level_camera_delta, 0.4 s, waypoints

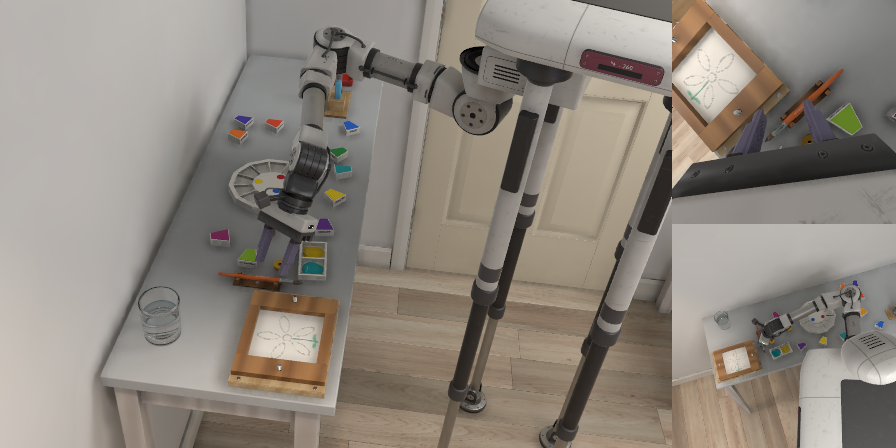R -74 1028 1144, -30 87 -39, -78 1 62, 51. Base. Camera 1099, 3 63 78, 100 -5 0

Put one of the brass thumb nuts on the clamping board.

R517517562503533498500 B500500500
